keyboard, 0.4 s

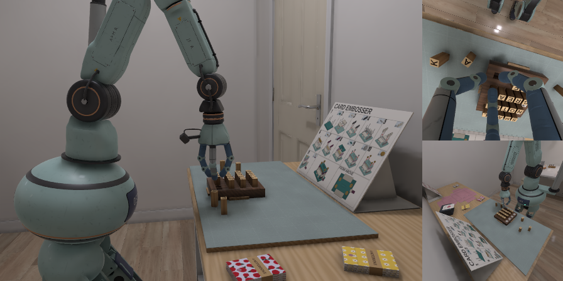R 4 271 950, 1 100 2, 12 -2 99, 25, tips 0 -20 146, 18 10 147, -18 10 147. Base. Camera 364, -1 18 98, 100 3 0

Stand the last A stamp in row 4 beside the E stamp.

> a4 f8 s45 k1 e11 thumb 0 -1 1
